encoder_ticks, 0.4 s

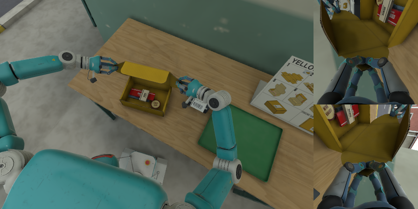R joints 40 38 -11 100 81 -65 11, 562 -165 995, 44 79 -42, 70 -1 71, 2, tips 0 -7 122, 7 0 122, 0 8 123, -8 0 123. L joints 89 70 -97 95 -6 24 135, 572 170 993, 38 -82 -43, -70 5 -71, 2, tips 0 8 122, 8 0 123, 0 -8 123, -8 0 123. Torso joints 394. Base. Camera 177 -185 1632, 36 14 -92, 27 -96 -4
2499,2484,1922,3188,2972,1304,2176,2,0,-7,122,7,0,122,0,8,123,-8,0,123,3065,2841,944,3129,1976,2318,3585,2,0,8,122,8,0,123,0,-8,123,-8,0,123,394,0,0,2048

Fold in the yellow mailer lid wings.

2435,2454,1888,3371,2667,1349,2502,0,0,6,114,-11,0,111,0,-11,110,11,0,110,3110,2865,887,3331,2015,1973,3653,0,0,-4,116,-11,0,110,0,11,111,13,0,110,394,0,0,2048
